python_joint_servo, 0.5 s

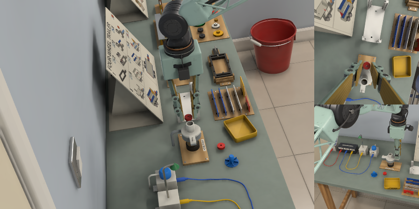R joints 18 61 58 0 61 -109, 1005 -308 119, 0 0 -100, -100 -2 0, 29. Torso joints 165. Camera 1065 984 1196, 2 -78 -62, -99 8 -14
arm.servo_j([0.306, 1.065, 1.017, 0.000, 1.058, -1.898])
arm.gripper.move(0.029)
torso.move(0.165)

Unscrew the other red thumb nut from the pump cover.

arm.servo_j([0.306, 1.066, 1.017, -0.001, 1.058, -1.093])
